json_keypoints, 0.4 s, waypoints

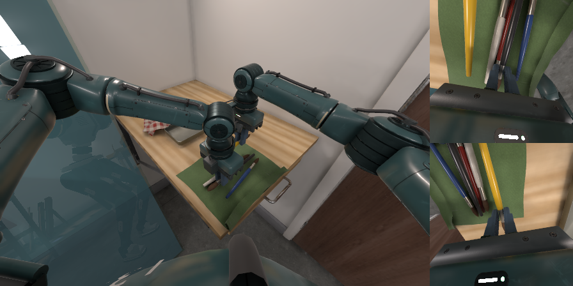R 551 -14 878, 0 0 -100, 62 78 0, 12. L 405 33 847, 5 -4 -100, -63 -78 0, 13. Base. Head 8 42. Camera 112 12 1249, 74 10 -67, 14 -99 0
{"right": {"points": [550.8, -14.2, 997.9, 540.6, -26.5, 877.8, 560.8, -1.3, 877.9]}, "left": {"points": [399.0, 38.1, 966.8, 394.7, 19.9, 847.1, 415.6, 45.6, 847.0]}, "base": [0.0, 0.0, 0.000], "head": [0.139, 0.731]}

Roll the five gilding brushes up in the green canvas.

{"right": {"points": [550.8, -14.2, 997.9, 541.7, -25.2, 877.9, 559.7, -2.6, 878.0]}, "left": {"points": [399.2, 38.1, 967.1, 390.2, 14.0, 847.5, 420.6, 51.4, 847.4]}}
